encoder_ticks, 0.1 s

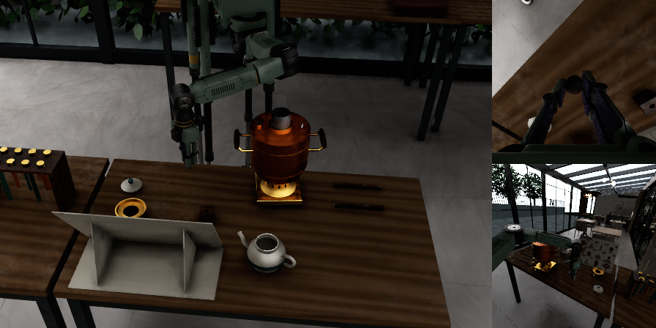R joints -7 105 97 99 -104 -81 -24, 611 -350 93, 0 0 -100, 91 41 0, 26. Torso joints 617. Base. Camera 2011 -619 1243, -73 25 -64, 32 95 0
1970,3243,3149,3171,865,1122,1773,26,617,0,0,2048

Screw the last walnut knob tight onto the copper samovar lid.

1909,3274,3117,3227,837,1111,1666,17,617,0,0,2048
